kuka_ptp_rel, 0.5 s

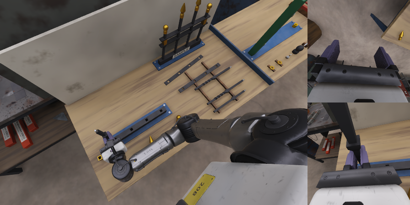R joints 20 6 -77 96 -53 -91 -94, 417 42 184, 94 -19 -27, -20 -98 0, 12. L joints -23 59 18 126 62 -100 23, 303 461 273, 0 0 -100, 0 -100 0, 94. Torso joints 507. Base. Head -45 69. Camera 200 -40 851, 26 -26 -93, -71 -71 0

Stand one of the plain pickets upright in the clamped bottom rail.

R: PTP_REL {A1 -0.34, A2 0.37, A3 0.09, A4 -0.86, A5 0.18, A6 0.94, A7 1.23}
R: GRIP(0.0)
L: PTP_REL {A1 0.00, A2 0.03, A3 0.05, A4 -0.04, A5 0.02, A6 -0.01, A7 -0.05}
